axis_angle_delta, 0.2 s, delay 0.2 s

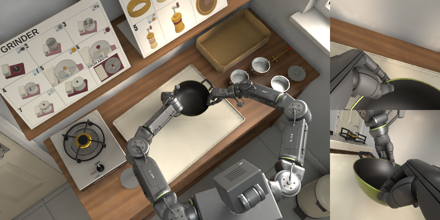R 574 -135 118, -14 53 -84, 55 75 38, 0, tips 13 37 104, 14 46 105, 6 38 52, -8 34 48, -18 34 43. L 684 24 117, 37 -62 -70, -55 -75 37, 0, tips 13 -34 104, 14 -43 105, 6 -38 53, -8 -35 47, -18 -35 43. Base. Camera 2 259 1629, 37 -10 -92, -29 -96 -1

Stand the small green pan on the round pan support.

right position: -0.2 0.4 0.2; rotation: -0.94 -0.31 0.11 0.3; gripper: 0.0; thumb: 0.3 2.3 -1.2; index: 0.5 -2.5 -1.3; middle: 0.0 -0.1 0.1; ring: -0.1 0.1 0.0; little: 0.0 0.1 -0.1
left position: -0.1 0.5 0.2; rotation: -0.80 -0.59 0.02 0.3; thumb: 0.4 -2.6 -1.3; index: 0.5 2.2 -1.3; middle: 0.0 0.1 0.1; ring: 0.0 0.0 0.0; little: 0.0 0.0 0.0
base: -2.5 7.5 -0.2
